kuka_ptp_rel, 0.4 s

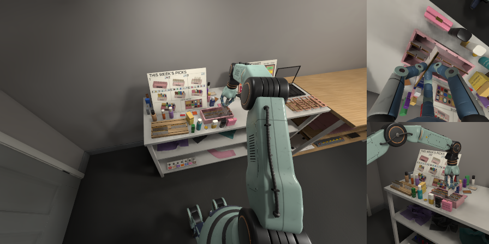R joints 22 49 54 4 68 -111, 592 -248 113, 0 0 -100, 3 100 0, 1, tips 0 -10 146, 6 4 146, -6 4 146. Torso joints 249. Base. Camera 49 191 693, 62 -16 -77, -25 -97 0

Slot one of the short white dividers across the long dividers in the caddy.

PTP_REL {A1 -1.30, A2 3.80, A3 -5.98, A4 -3.72, A5 5.41, A6 2.56}
GRIP(0.0)
